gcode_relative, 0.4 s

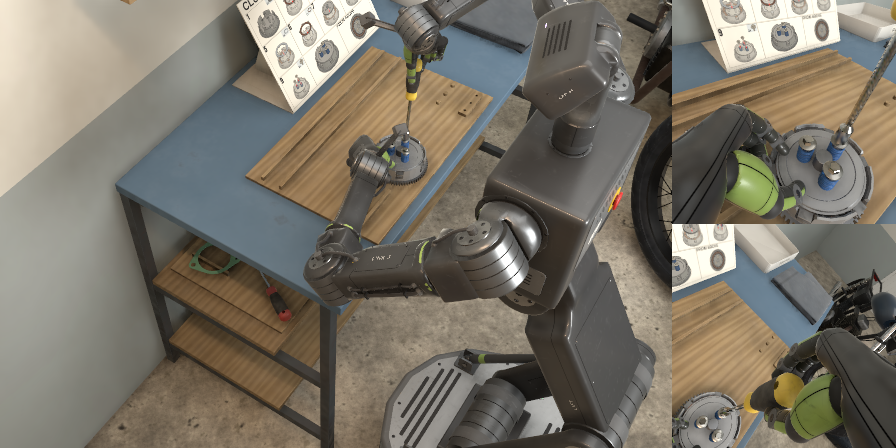R 423 -247 277, 1 -1 -100, 23 -97 1, 25, tips 14 23 124, 23 64 125, 6 63 124, -10 43 56, -22 42 51. L 442 -181 57, -21 -61 -76, -94 33 0, 18, tips 17 -24 124, 16 -70 125, 6 -43 72, -10 -40 64, -21 -39 58. Base. Camera -167 980 1434, 34 -53 -78, -84 -55 1

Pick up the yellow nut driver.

T1 G91 G1 X-1.3 Y-1.0 Z0.4 A0.0 B-0.1 C-13.2 S10.5
T2 G91 G1 X0.3 Y0.2 Z-0.1 A0.0 B0.0 C0.0 S11.2
T2 M100 (thumb) 0.4 4.4 1.1
T2 M100 (index) -0.3 -4.1 1.0
T2 M100 (middle) 0.0 0.0 -2.7
T2 M100 (ring) 0.1 0.1 -2.7
T2 M100 (little) 0.3 -0.7 -2.6
